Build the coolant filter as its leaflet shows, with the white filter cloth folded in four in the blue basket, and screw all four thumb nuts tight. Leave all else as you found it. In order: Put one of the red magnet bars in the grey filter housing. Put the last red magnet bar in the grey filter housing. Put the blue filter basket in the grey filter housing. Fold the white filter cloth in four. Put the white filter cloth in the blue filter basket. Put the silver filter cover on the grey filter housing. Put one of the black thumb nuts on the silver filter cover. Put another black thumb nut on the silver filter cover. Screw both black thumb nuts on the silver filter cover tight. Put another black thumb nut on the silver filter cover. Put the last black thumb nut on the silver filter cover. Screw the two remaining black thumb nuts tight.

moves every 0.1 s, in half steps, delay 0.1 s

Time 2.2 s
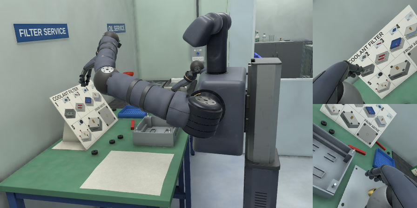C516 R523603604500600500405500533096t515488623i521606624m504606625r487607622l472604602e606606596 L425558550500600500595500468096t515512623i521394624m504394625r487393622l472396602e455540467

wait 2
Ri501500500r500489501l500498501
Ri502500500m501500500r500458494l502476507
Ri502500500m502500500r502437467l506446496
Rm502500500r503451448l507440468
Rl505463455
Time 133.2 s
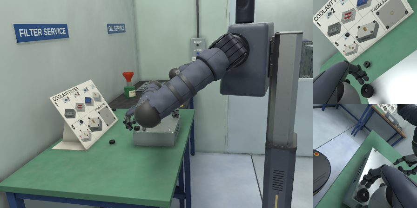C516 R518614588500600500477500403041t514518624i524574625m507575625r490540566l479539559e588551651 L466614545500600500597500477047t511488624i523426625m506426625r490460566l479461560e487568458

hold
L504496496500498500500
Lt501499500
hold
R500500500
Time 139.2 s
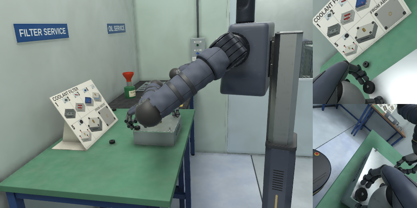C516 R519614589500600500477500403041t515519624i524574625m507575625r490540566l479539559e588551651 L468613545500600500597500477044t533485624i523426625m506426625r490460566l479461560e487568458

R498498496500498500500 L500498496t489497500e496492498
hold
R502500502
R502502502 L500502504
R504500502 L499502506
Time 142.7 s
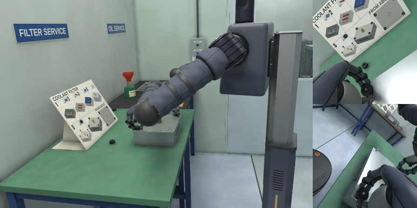C516 R519614590500600500469500405022t515528624i524565625m506565625r490540562l479539556e592550652 L468614547500600499595500469022t515472624i523435625m506435625r490460563l479461556e486566456

R500500500500586500500r500500497l500500498e552514503 L500500500502586500500t502477492i499509497r500500497l500500498e492452441
R500500498500584500500t505523493i498488497m499488496r500500497l500500498e554550487 L500500500502586500500t503473490i498511496m499513494r500500497l500500498
R500500500500586500500t505521493i498490497m499490496l500500498e549566477 L500500500500588498500t503472489i498513496l500500498
R500500502500580500500t507524492i498490497m499488495r499501498l500501498 L500500502500580498500r500499498l500499498
R498500504500550502500t508527490i498489496m499486494 L500498502502548500500t501473490
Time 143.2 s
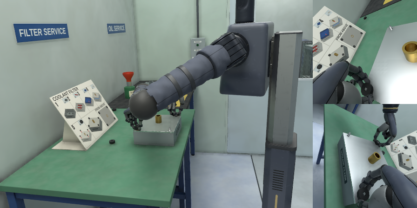C516 R520614589501600500415501447022t512528623i524563625m506565625r491540558l479540553e603558650 L468614547500600499552499414021t516471624i524434625m505435625r490460559l479460553e484555446

R498500504500520502500l500501499 Lr499499499l500499499
Rt510526490r500502499l500501499
Lt499472489r500499499l500499499
Rt508519494i498493497m500490496r500501500 Lt499480494i499509498m501509497r500499499
Rt502505499i499498499m500497499r500499500 Lt499494498i500503499m500503499r501500500
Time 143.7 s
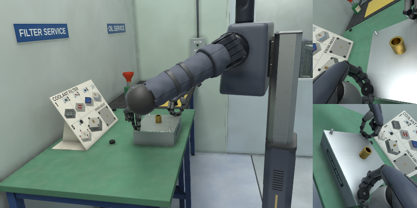C516 R520614589500600500406500467021t511528623i525563624m505565625r490542556l478541551e605562648 L467614547500600500533500406021t518471624i524434625m505435625r490458557l478459551e483552445

Rt500499500i500501500m500501500l500499501 Lt500501500i500499500m500499500r500501501l500501501
Rt500498500i500502500m500502500r500499500 Lt500502500i500498500m499498500
Rt500497500i500503500m500504500 Lt500502500i500496500m500497500
Rt500496500i500504500m500505500r500500501 Lt500504500i500495500m500496500
Rt502495500i499507500m500505500r500498503l501499503 Lt499506500m501495500r500500503l500500502
Rt503497501i499506501r500499505 Lt498504500r500501504l501501505
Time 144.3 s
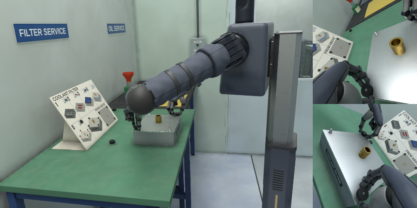C516 R519614590500600500405500467029t511524623i525567624m506569625r490541557l478540552e605562648 L468613547500600500533500406030t518476624i524430625m505432625r490459557l478459552e483552445

Rt503498501i499503501l501499506 Li500499500r500502504
Rm501501501 Lm500499500r500500505l500500503
R500500498500492500500t501500500r500500502 L500500500500492500500t499500500l500500502
R502500498502460498500t501500500r500500502l500500502 L500502500500462500500r500499503l500500502e516538504
R502500500502430498500r500500502 L500500500500430500500
